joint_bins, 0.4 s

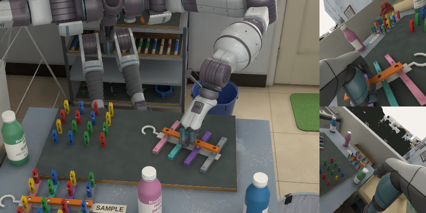R joints 152 82 -66 111 -87 103 -150, 550 -479 363, 0 0 -100, 100 0 0, 119, tips 21 -14 152, 30 130 154, 6 130 155. L joints 141 44 -104 92 98 -48 4, 853 125 45, 0 -1 -100, -72 69 0, 5, tips 24 -39 133, 27 -74 135, 8 -55 79. Torso joints 283. Camera 2087 -288 1240, -76 19 -63, 25 97 -1

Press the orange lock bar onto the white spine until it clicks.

128 128 128 128 128 128 128 255 128 128 128 128 128 128 128 128 128 124 129 127 130 123 133 132 0 128 128 128 128 128 128 128 128 128 128
